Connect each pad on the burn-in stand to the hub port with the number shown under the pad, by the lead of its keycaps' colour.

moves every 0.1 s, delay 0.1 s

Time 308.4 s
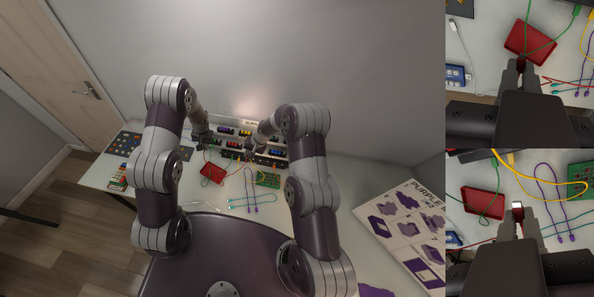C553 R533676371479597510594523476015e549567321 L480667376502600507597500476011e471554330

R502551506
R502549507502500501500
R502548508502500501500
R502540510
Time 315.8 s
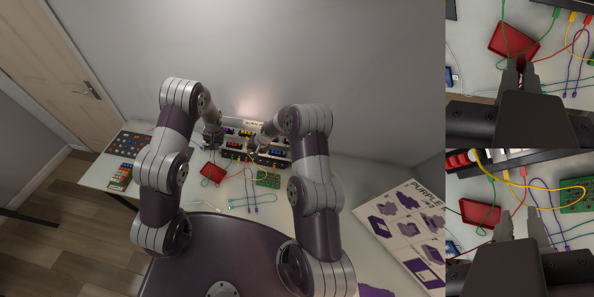C553 R540674373482597516595521476024e552564319 L495667376501600506597501476011e480556330

R545489472496500491500 L542515506
R545492472495500490500 L530528508500500499500
R539494476495499491500 L516540511
R529495482497499493500 L507546512
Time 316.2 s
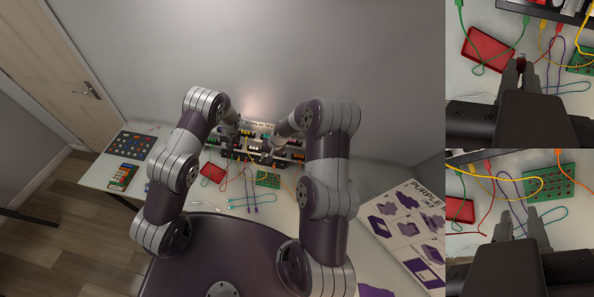C553 R557668363494599511597508475024e557556314 L513674379501600507597500477011e490565333

R516496489498500496500 L502544513
L501536513
L501525512
R500499499 L501514509
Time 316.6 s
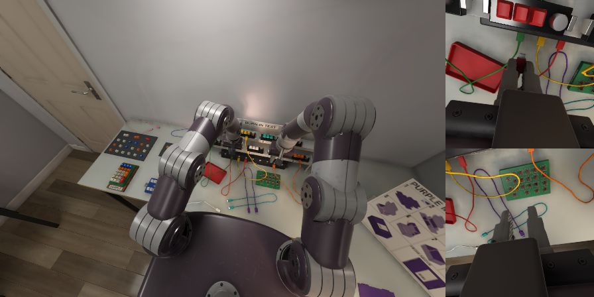C553 R565667358500600508597502476024e560554311 L516691384502600506597500477011e494582339

L500505504
hold
hold
hold
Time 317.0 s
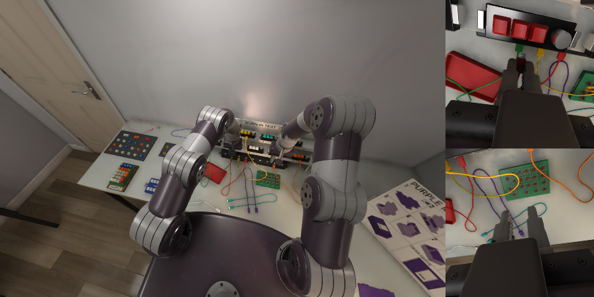C553 R565667357501600507597501476024e560554311 L516695387502600507597500477011e494586341

hold
R499499499 L499500500
R498499498 L498499499
L498499499
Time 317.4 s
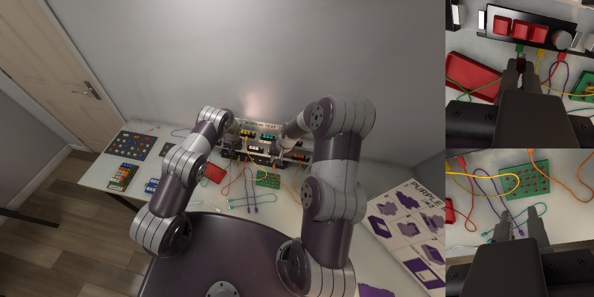C553 R565667357501600507597501476024e560554311 L516696387502600507597500477011e494586341

hold
hold
hold
L502499503
L503499506
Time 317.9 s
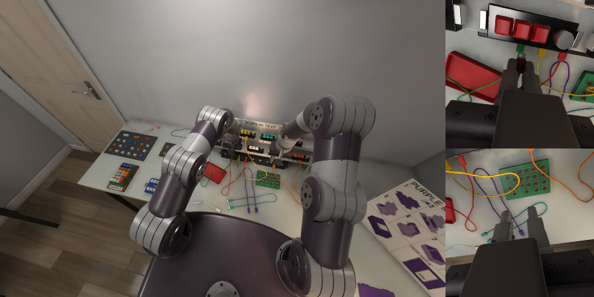C553 R565667357501600507597501476024e560554311 L516695387502600507597500477011e494586341

L503499506
L501499504
L501499503
L501499503
